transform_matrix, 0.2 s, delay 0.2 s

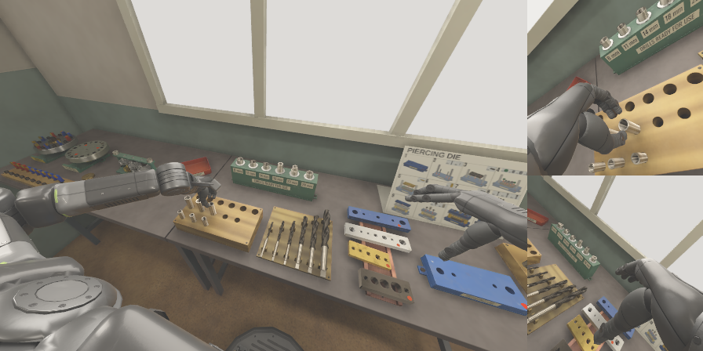R 385 -207 314, 24 29 -93, 81 46 36, 96, tips 15 -12 123, 21 106 124, 4 106 125, -13 107 122, -28 104 102. L 401 378 128, 0 0 -100, -97 -23 0, 29, tips 15 -25 124, 24 -69 125, 6 -68 125, -10 -40 66, -22 -39 60. Base. Head 21 41. Camera 70 31 626, 70 28 -65, 36 -93 0
right matrix: -0.533 0.811 0.242 0.385 0.837 0.463 0.292 -0.207 0.125 0.358 -0.925 0.314; gripper: 0.096; thumb: 0.015 -0.012 0.123; index: 0.021 0.106 0.124; middle: 0.004 0.106 0.125; ring: -0.013 0.107 0.122; little: -0.028 0.104 0.102
left matrix: 0.234 -0.972 -0.001 0.401 -0.972 -0.234 -0.002 0.378 0.001 0.001 -1.000 0.128; gripper: 0.029; thumb: 0.015 -0.025 0.124; index: 0.024 -0.069 0.125; middle: 0.006 -0.068 0.125; ring: -0.010 -0.040 0.066; little: -0.022 -0.039 0.060
base: 0.000 0.000 0.000
head: 0.373 0.711

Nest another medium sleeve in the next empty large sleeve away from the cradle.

right matrix: -0.533 0.811 0.241 0.385 0.837 0.463 0.293 -0.207 0.126 0.358 -0.925 0.314
left matrix: 0.234 -0.972 -0.001 0.401 -0.972 -0.234 -0.002 0.378 0.001 0.001 -1.000 0.109; gripper: 0.021; thumb: 0.015 -0.029 0.124; index: 0.024 -0.064 0.125; middle: 0.006 -0.063 0.125; little: -0.021 -0.039 0.060
head: 0.375 0.711
